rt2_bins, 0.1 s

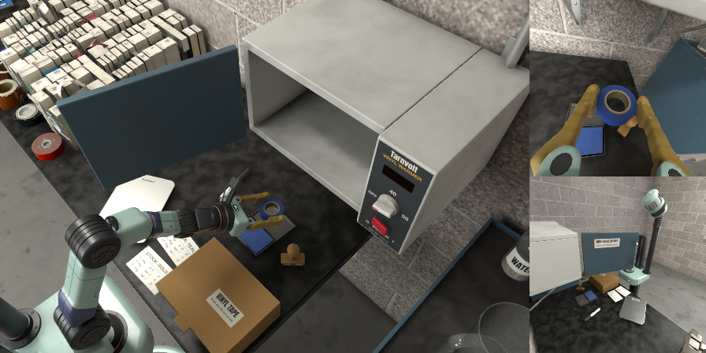R 516 -58 924, 87 -24 -44, -26 -96 0, 57. Camera 143 -479 1795, 39 46 -80, 73 -69 -3

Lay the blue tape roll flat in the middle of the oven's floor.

0 127 128 133 128 128 128 129
